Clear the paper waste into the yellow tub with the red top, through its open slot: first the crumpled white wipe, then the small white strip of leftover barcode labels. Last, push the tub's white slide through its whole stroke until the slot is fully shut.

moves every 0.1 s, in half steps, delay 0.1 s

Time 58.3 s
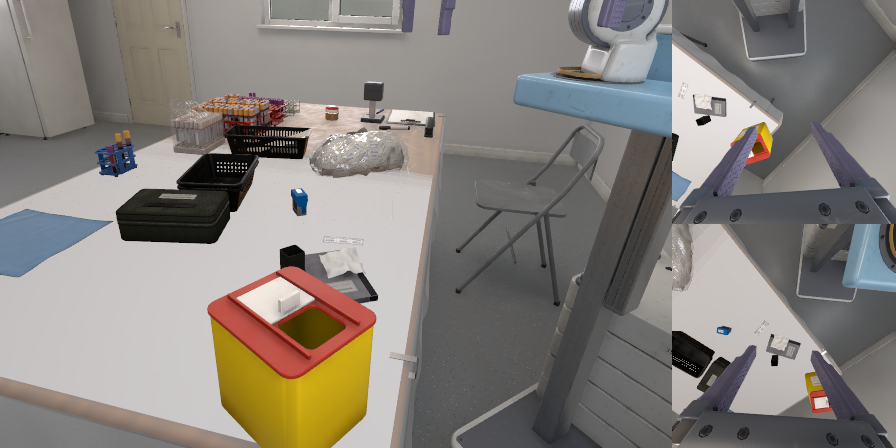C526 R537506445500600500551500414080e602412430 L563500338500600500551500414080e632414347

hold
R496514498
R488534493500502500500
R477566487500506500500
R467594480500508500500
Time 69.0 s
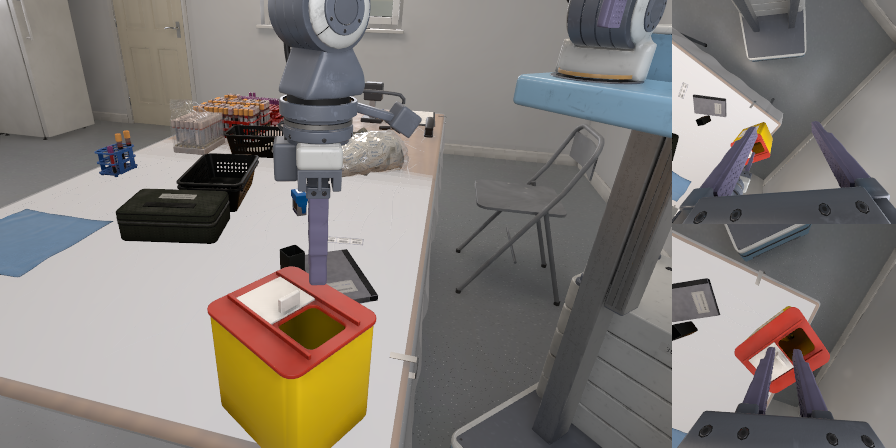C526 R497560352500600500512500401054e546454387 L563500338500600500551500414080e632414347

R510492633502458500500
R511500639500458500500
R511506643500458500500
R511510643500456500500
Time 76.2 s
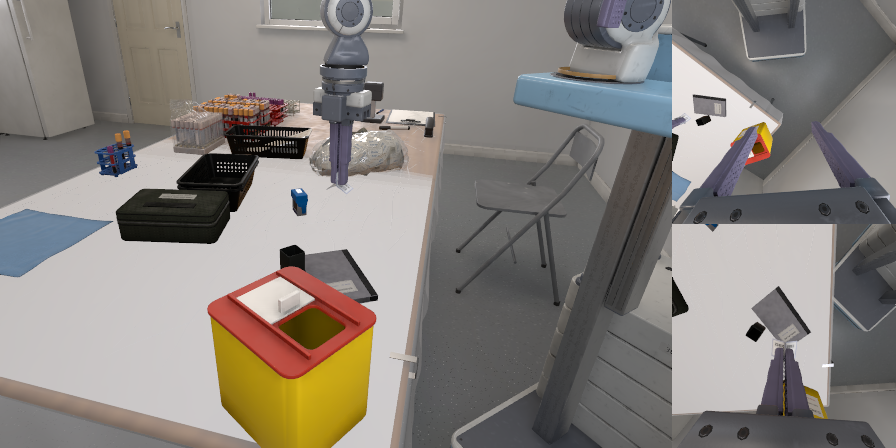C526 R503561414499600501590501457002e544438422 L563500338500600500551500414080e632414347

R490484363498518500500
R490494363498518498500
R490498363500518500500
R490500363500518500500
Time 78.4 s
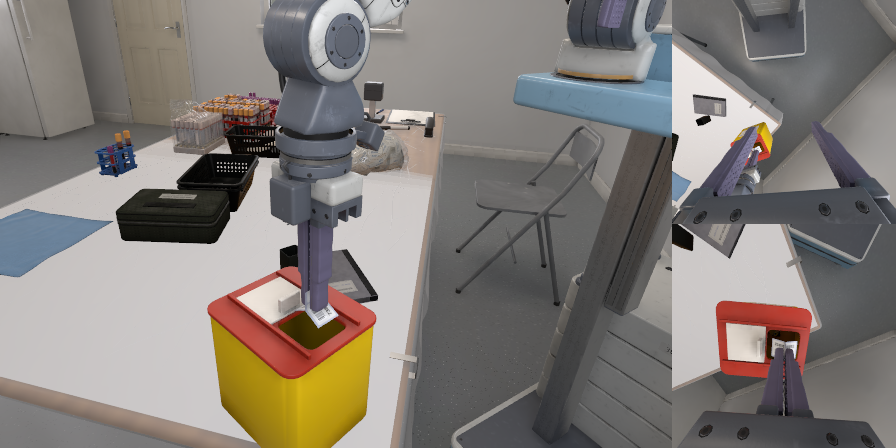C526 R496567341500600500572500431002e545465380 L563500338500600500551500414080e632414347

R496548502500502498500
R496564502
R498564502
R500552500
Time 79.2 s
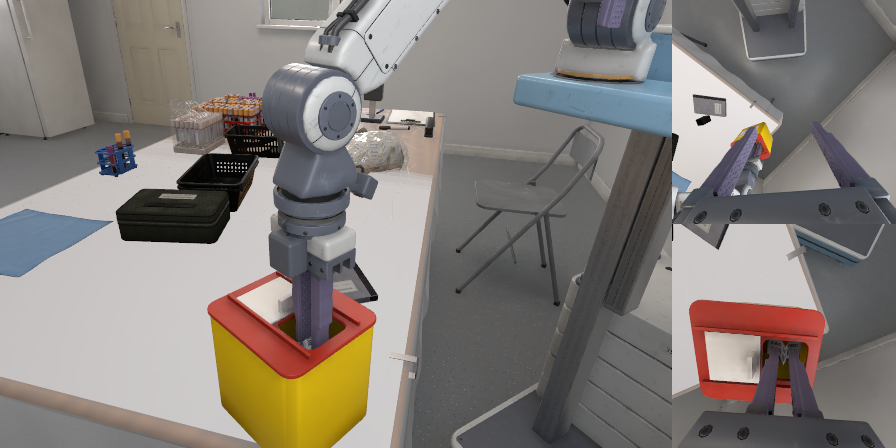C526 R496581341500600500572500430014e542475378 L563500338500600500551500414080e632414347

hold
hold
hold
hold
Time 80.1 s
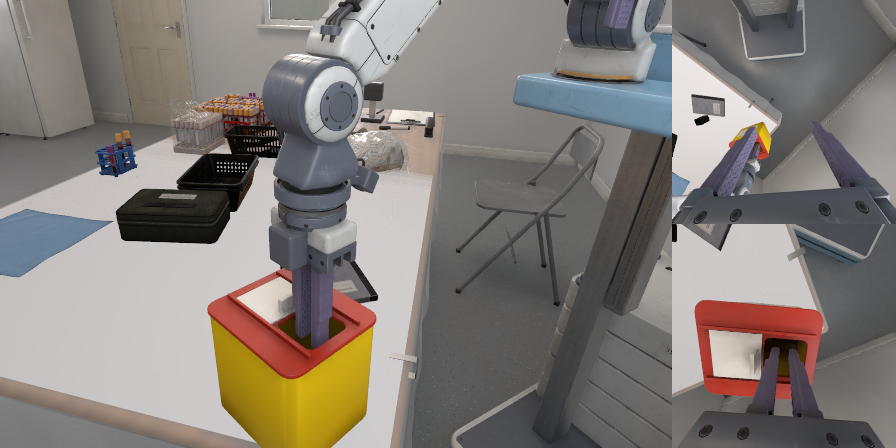C526 R496577341500600500572500430014e543471379 L564500335500600500551500414080e633414347

R485432513500500498540 L535500400
R479470521500500498532 L537500398
R481512519 L530500411
R489536512 L523500429
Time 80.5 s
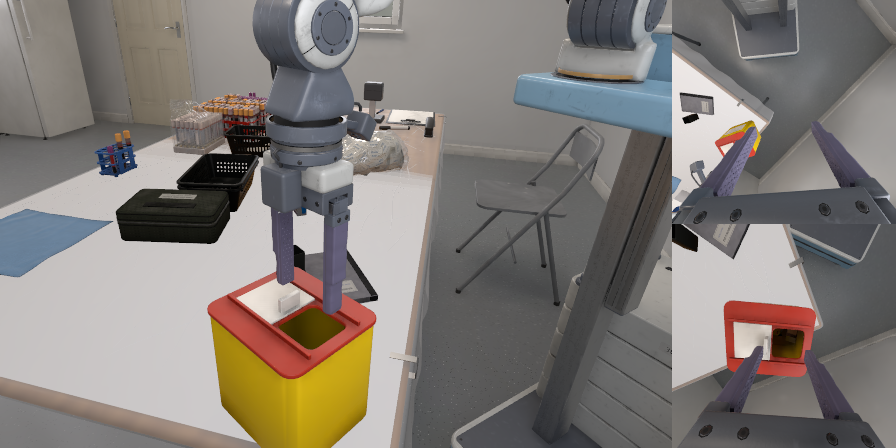C526 R494565342500600500572499430060e544464382 L569500319500600501551501414080e634414343

R498538504 L516500451
R498530502 L511500469
R500518500 L507498484
hold
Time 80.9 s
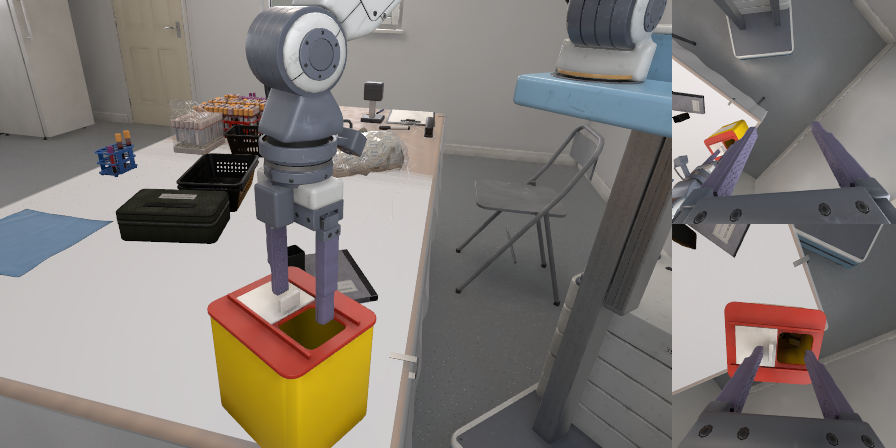C526 R493570344501600499572499431060e542468382 L572500309500600501551500414080e634414341

R500502500 L500498498
R500500500
hold
hold
R504506496502500502500
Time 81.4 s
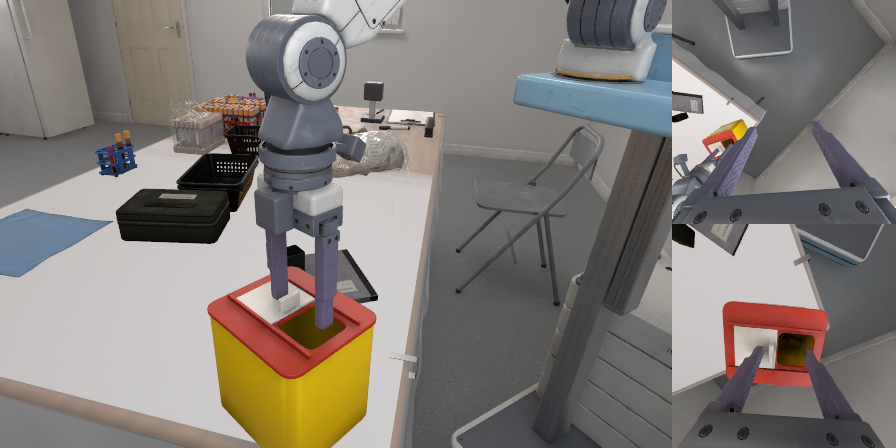C526 R492571344501600499572499431060e542468382 L572500308500600500551500414080e634414341

R508512492
R517514487
R523508481
R527502475
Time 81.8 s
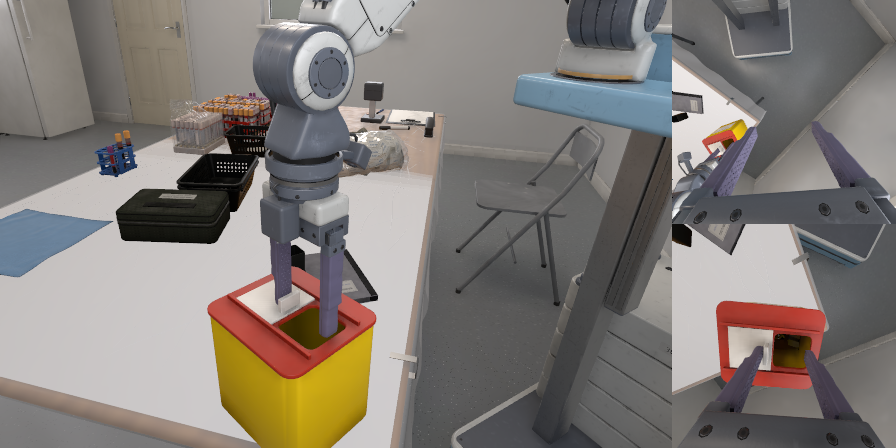C526 R495573342500600500572500431060e543469380 L572500308500600500551500414080e634414341

R529500471
R525500475506500506500
R519502481513500515500
R513502487523500525500
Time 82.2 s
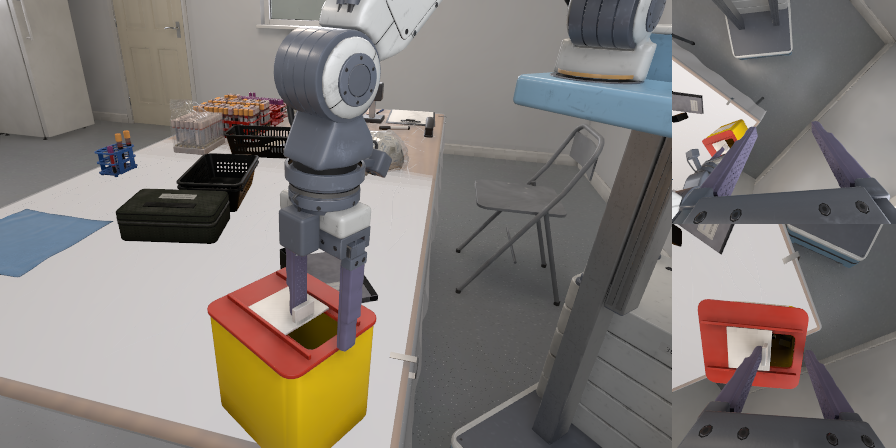C526 R498573338498600502572503431060e545469378 L572500308500600500551500414080e634414341

R510500490529500531500
R508500492530500533500
R506498494530500533500
R504498494529500531500
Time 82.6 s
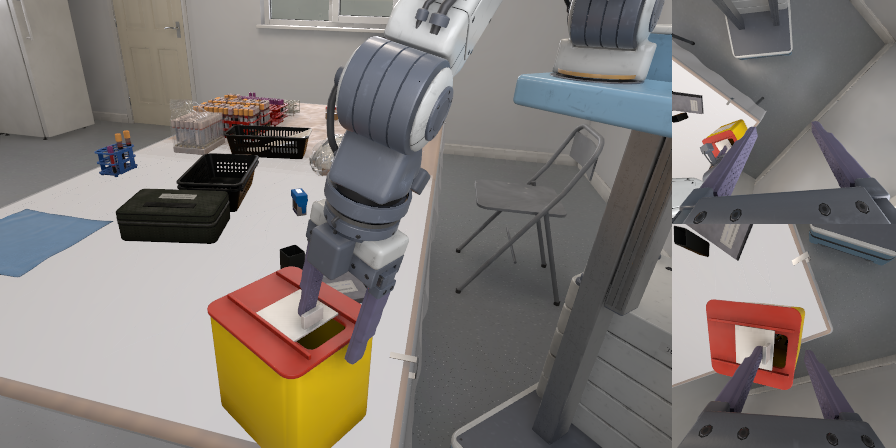C526 R500574337481597518569526433060e551469371 L572500308500600500551500414080e634414341

R502498496525500529493
R502500498519500521500
R502500498511500513495
hold
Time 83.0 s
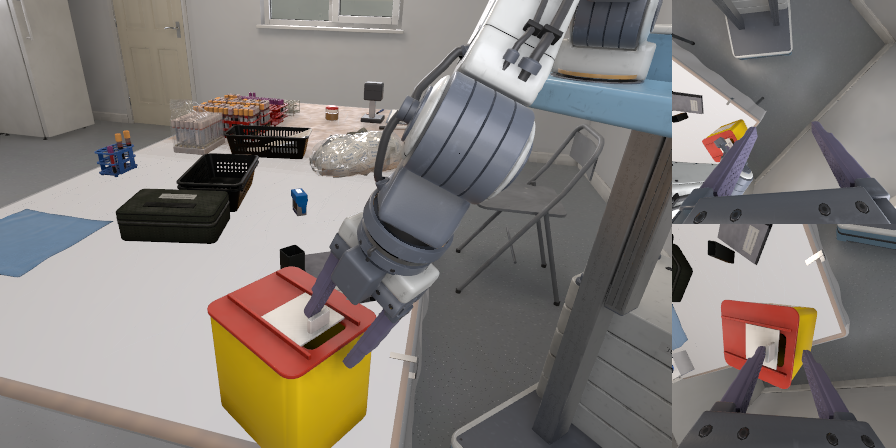C526 R501573336467589531564545438048e557474365 L572500308500600500551500414080e634414341

R502500500502500502500
R500500500
R500500500500500500493
hold
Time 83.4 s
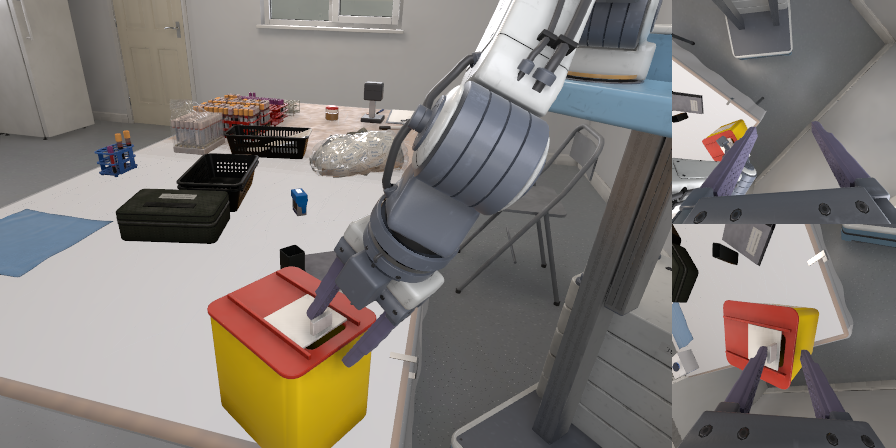C526 R501573336466588533563547439041e557475364 L572500308500600500551500414080e634414341

hold
R500500500500500500493
hold
hold
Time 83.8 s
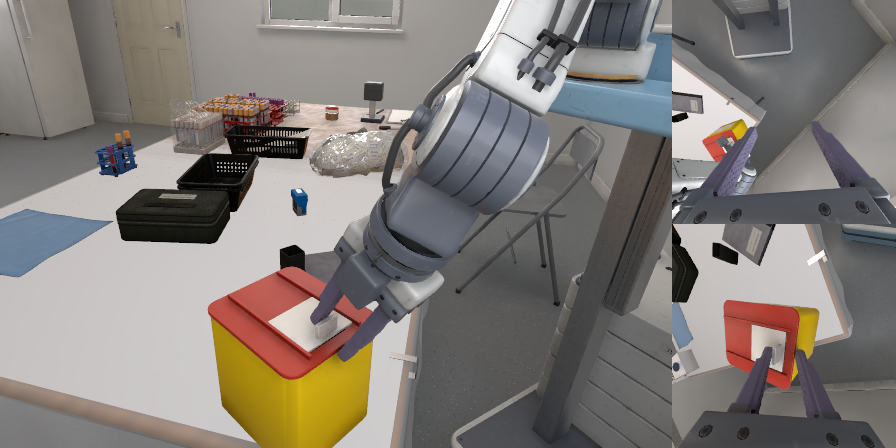C526 R501573336466588533563547439035e557475364 L572500308500600500551500414080e634414341

hold
R500502500500500500496
hold
R500502500500500500494
hold
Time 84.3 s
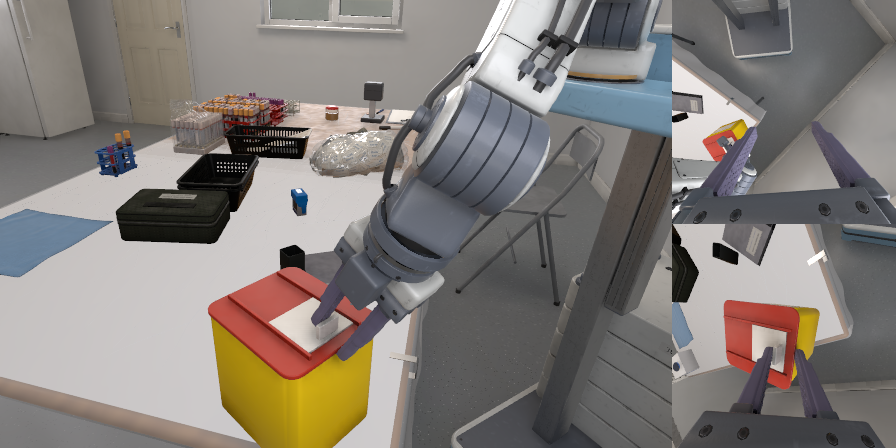C526 R501574336466588533563547439032e557475364 L572500308500600500551500414080e634414341

R500502502500500500493
hold
hold
hold
R500502502502500500526
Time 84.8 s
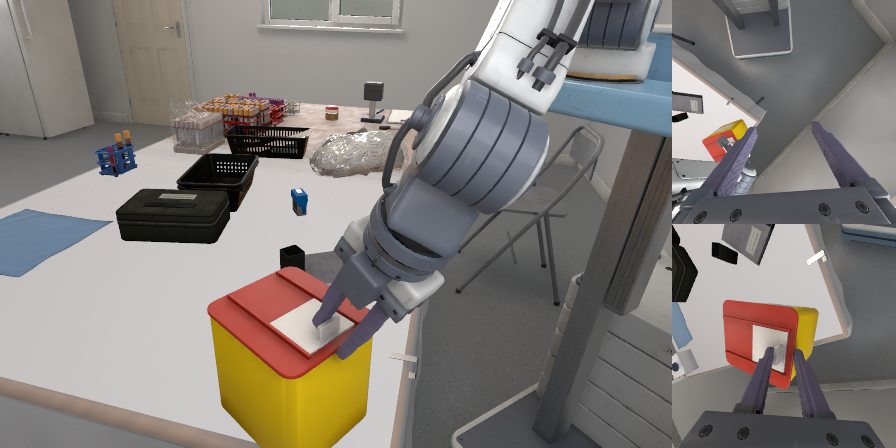C526 R501573336466588532563547438028e557475364 L572500308500600500551500414080e634414341

hold
hold
L500500500
R502488498
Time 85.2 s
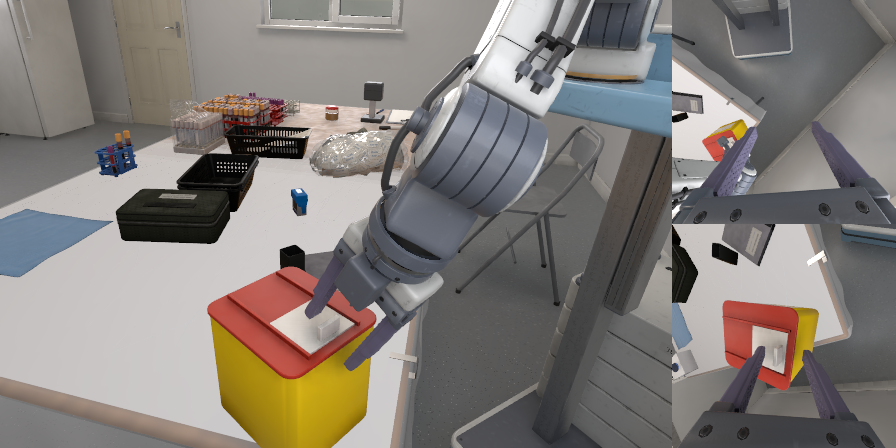C526 R501574336466588533563547439055e557475364 L572500308500600500551500414080e634414341

R508472492
R515444487
R521416481
R521402479500500500525
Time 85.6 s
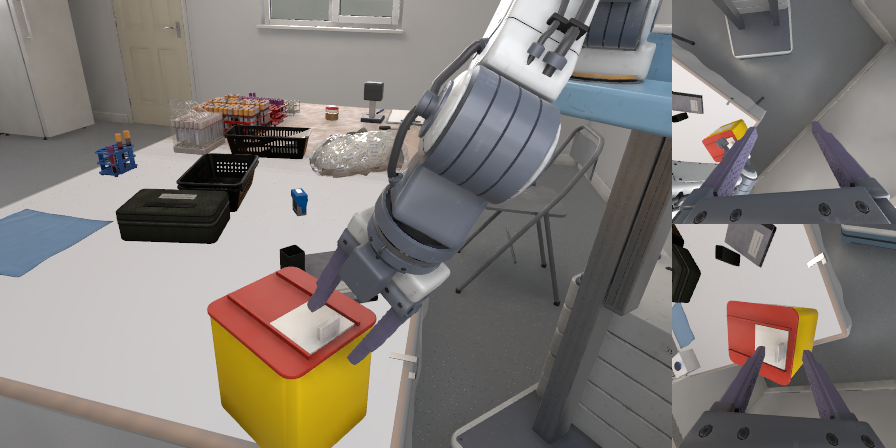C526 R502570335466588533563547439055e558473364 L572500308500600500551500414080e634414341

R521402481
R517418487
R510438492
R506460496
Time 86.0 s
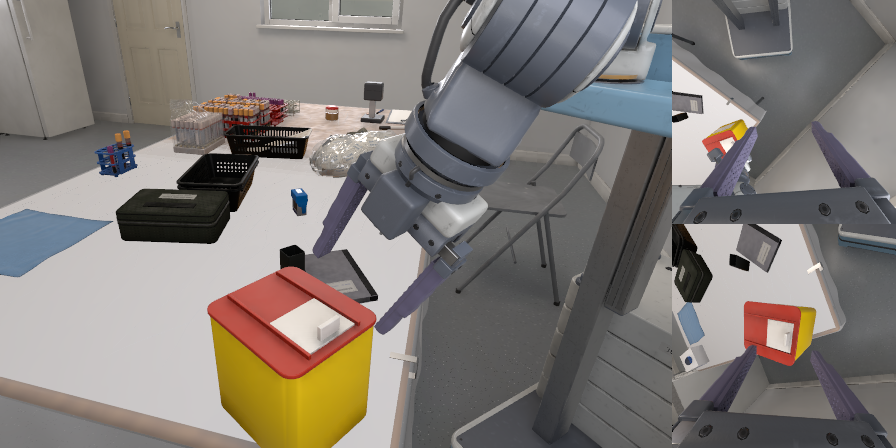C526 R505554332466588533563547439080e562463365 L572500308500600500551500414080e634414341

hold
hold
R500498500
hold
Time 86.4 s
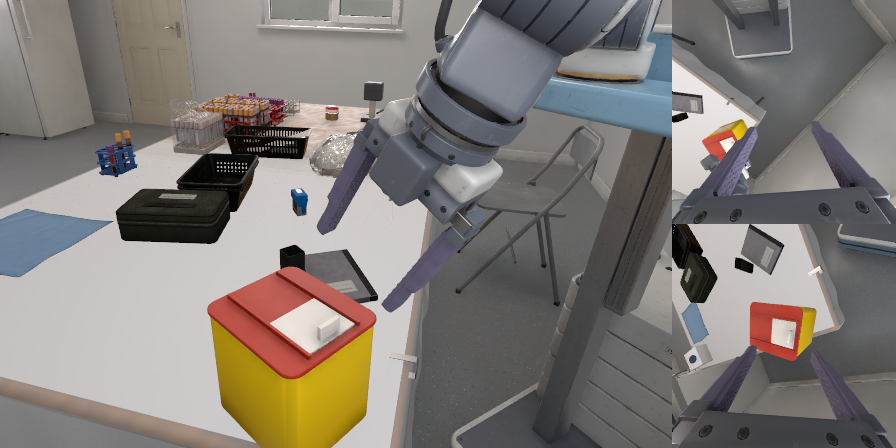C526 R506549331466588533563547439080e563461366 L572500308500600500551500414080e634414341

hold
hold
hold
hold
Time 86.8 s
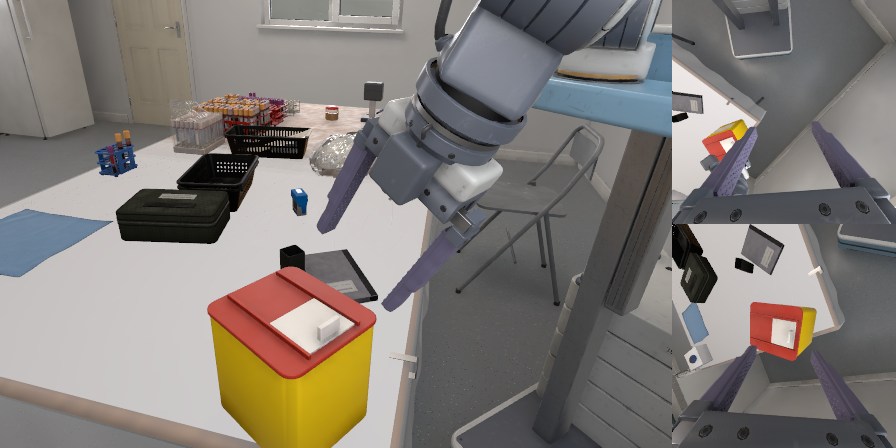C526 R506549331466588533563547439080e563461366 L572500308500600500551500414080e634414341

hold
hold
hold
hold
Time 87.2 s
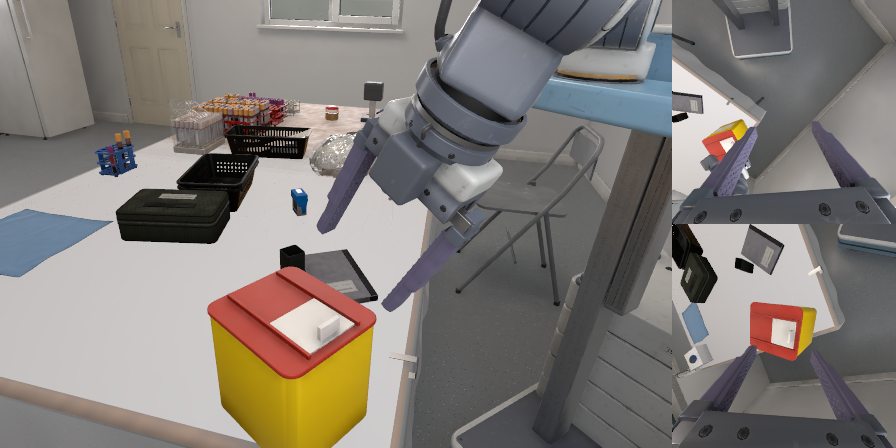C526 R506549331466588533563547439080e563461366 L572500308500600500551500414080e634414341

done
